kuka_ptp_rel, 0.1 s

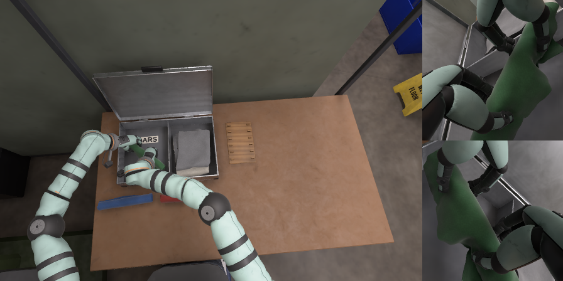R joints 110 5 -101 54 99 -81 117, 590 113 936, 0 0 -100, 97 -24 0, 15, tips 18 24 105, 18 55 106, 4 49 105. L joints 82 49 -71 58 132 -65 -27, 649 187 935, 0 0 -100, -48 88 0, 17, tips 18 -24 105, 17 -55 106, 3 -50 105. Torso joints 235. Base. Camera 304 -98 1891, 34 -3 -94, -8 -100 0

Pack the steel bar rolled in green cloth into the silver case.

R: PTP_REL {A1 -0.75, A2 -0.29, A3 -0.31, A4 -0.22, A5 -0.90, A6 0.76, A7 -0.14}
R: GRIP(0.4)
L: PTP_REL {A1 -0.26, A2 -0.21, A3 -0.88, A4 -0.16, A5 0.25, A6 1.12, A7 -0.90}
L: GRIP(1.7)
